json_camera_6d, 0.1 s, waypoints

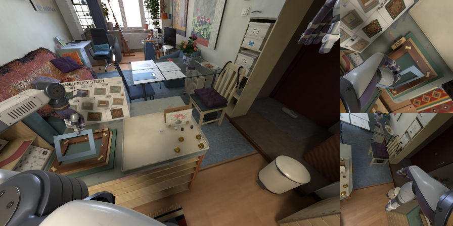R 373 -181 292, 0 75 66, 42 -60 68, 96, tips 15 -12 123, 21 106 124, 4 106 125, -13 107 122, -28 104 102. L -458 96 572, 18 98 4, 21 0 -98, 0, tips 15 -40 123, 25 -51 125, 7 -52 124, -10 -43 56, -22 -42 51. Base. Head 25 41. Camera 600, 0 -75 -66
{"right": {"position": [0.373, -0.181, 0.292], "rotation": [-0.907, -0.278, 0.315, 0.420, -0.599, 0.682], "gripper": 0.096, "thumb": [0.015, -0.012, 0.123], "index": [0.021, 0.106, 0.124], "middle": [0.004, 0.106, 0.125], "ring": [-0.013, 0.107, 0.122], "little": [-0.028, 0.104, 0.102]}, "left": {"position": [-0.458, 0.096, 0.572], "rotation": [0.961, -0.182, 0.207, 0.211, 0.004, -0.978], "gripper": 0.000, "thumb": [0.015, -0.040, 0.123], "index": [0.025, -0.051, 0.125], "middle": [0.007, -0.052, 0.124], "ring": [-0.010, -0.043, 0.056], "little": [-0.022, -0.042, 0.051]}, "base": [0.000, 0.000, 0.000], "head": [0.433, 0.720]}

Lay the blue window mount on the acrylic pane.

{"right": {"position": [0.372, -0.181, 0.292], "rotation": [-0.907, -0.278, 0.315, 0.420, -0.599, 0.682], "gripper": 0.096, "thumb": [0.015, -0.012, 0.123], "index": [0.021, 0.106, 0.124], "middle": [0.004, 0.106, 0.125], "ring": [-0.013, 0.107, 0.122], "little": [-0.028, 0.104, 0.102]}, "left": {"position": [-0.458, 0.097, 0.575], "rotation": [0.962, -0.180, 0.207, 0.214, 0.016, -0.977], "gripper": 0.000, "thumb": [0.020, -0.071, 0.106], "index": [0.018, -0.033, 0.116], "middle": [0.005, -0.038, 0.116], "ring": [-0.010, -0.043, 0.056], "little": [-0.021, -0.040, 0.052]}, "base": [0.000, 0.000, 0.000], "head": [0.430, 0.718]}
